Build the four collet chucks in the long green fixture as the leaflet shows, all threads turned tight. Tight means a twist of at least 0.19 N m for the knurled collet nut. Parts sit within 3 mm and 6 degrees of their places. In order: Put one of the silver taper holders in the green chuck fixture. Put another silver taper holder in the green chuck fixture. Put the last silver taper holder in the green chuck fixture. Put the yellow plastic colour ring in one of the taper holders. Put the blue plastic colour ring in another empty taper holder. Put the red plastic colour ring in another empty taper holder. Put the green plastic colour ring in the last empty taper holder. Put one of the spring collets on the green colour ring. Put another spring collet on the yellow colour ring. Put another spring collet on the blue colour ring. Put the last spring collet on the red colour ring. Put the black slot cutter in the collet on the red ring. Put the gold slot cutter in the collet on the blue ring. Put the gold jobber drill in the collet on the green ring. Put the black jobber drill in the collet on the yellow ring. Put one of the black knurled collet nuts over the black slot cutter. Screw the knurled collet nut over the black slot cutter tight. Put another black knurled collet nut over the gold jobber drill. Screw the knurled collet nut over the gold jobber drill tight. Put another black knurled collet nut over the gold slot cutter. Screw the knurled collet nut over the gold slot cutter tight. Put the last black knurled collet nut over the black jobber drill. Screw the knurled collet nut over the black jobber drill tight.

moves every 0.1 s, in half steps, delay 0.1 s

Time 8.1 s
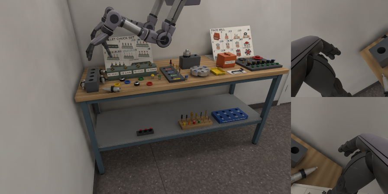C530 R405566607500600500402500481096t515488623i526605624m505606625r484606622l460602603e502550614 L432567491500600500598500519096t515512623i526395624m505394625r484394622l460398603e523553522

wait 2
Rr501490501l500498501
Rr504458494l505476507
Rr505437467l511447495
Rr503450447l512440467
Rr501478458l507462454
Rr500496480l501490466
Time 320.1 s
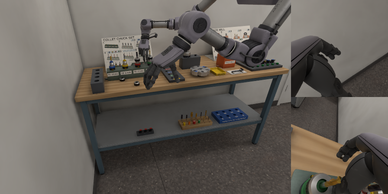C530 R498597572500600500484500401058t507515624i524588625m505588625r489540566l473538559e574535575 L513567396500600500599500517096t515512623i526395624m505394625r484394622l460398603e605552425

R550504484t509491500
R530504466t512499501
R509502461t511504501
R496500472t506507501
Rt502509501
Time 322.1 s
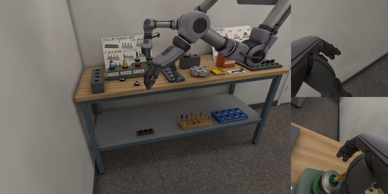C530 R503597574500600501485501401075t506498623i524588625m505588625r489540566l473538559e581537579 L513567397500600500599500517096t515512623i526395624m505394625r484394622l460398603e605552425

R503502461t507505501
R478500468t504507501
R458500479t500509501
R449498499t496509500
R448496516t489509500
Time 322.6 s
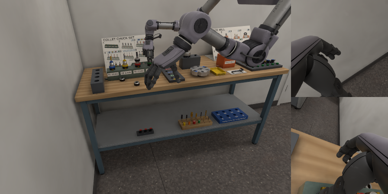C530 R504598566502600500483501401075t527499624i524588625m505588625r489540566l473538559e581539575 L514567396500600500599500517096t515512623i526395624m505394625r484394622l460398603e605552425

R460494531t481508501
R475494537t473505501
R496494536t468501501
R515494529t465496501
R524494502t470503499
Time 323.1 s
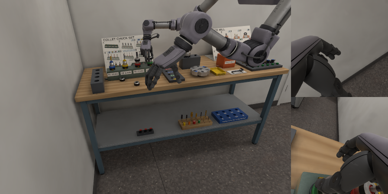C530 R502599573503600501481502402068t532505624i524588625m505588625r489540566l473538559e577536576 L514568396500600500599500517096t515512623i526395624m505394625r484394622l460398603e606552425

R534498475
R523500464t495507500
R502500457t499510500
R476498457t502514501
R456498465t502518501
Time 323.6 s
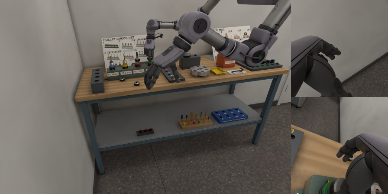C530 R508598571501600502483502401078t506495623i524588625m505588625r489540566l473538559e585539579 L514568397500600500599500517096t515512623i526395624m505394625r484394622l460398603e605552425

R442498480t498521500
R438498499t491524500
R452496513t482525500
R469494522t474524500
R499492532t473525499
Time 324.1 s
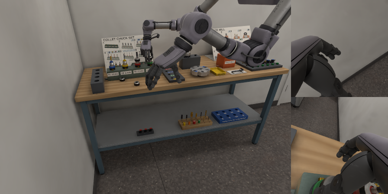C530 R501599572503600502481503402077t532496623i524588625m505588625r489540566l473538559e576536574 L514568397500600500599500517096t515512623i526395624m505394625r484394622l460398603e606552425

R532494542t488523498
R540500541
R518500521t500503500
Rt507491502
Rt510486502
